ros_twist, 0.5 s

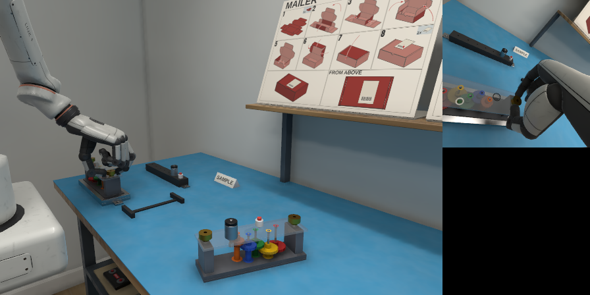R 392 275 73, 6 -2 -100, 94 -35 7, 8, tips 24 45 154, 25 86 157, 9 62 99, -14 58 89, -31 58 80. Base. Camera 93 -605 361, 61 76 -23, 78 -62 -1

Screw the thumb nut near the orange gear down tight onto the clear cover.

twist: {linear: {x: 0.000, y: 0.000, z: 0.000}, angular: {x: 0.00, y: 0.00, z: 0.00}}
gripper: {position: 0.007}
thumb: {thumb_x: -0.034, thumb_y: 0.007, thumb_z: 0.000}
index: {index_x: 0.032, index_y: -0.005, index_z: 0.000}
middle: {middle_x: 0.000, middle_y: 0.000, middle_z: 0.000}
ring: {ring_x: 0.000, ring_y: 0.000, ring_z: 0.000}
little: {little_x: 0.000, little_y: 0.000, little_z: 0.000}
cmd_vel: {linear: {x: 0.000, y: 0.000}, angular: {z: 0.000}}
